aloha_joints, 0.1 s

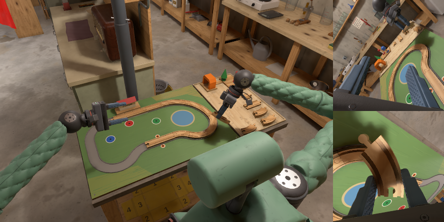R joints 88 80 -71 132 119 -79 9, 525 -302 174, -1 50 -87, -69 63 36, 39. L joints 100 72 -86 126 164 -38 52, 588 151 321, 1 -99 -16, -43 14 -89, 57. Torso joints 445. Base. Camera -121 265 965, 67 -29 -68, -41 -91 -2
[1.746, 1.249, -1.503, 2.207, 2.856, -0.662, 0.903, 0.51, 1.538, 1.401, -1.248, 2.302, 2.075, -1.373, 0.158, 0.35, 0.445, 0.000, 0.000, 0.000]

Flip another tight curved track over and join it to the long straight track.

[1.575, 1.232, -1.364, 2.225, 2.869, -0.614, 0.877, 0.51, 1.547, 1.359, -1.241, 2.294, 2.126, -1.302, 0.319, 0.23, 0.444, 0.000, 0.000, 0.000]
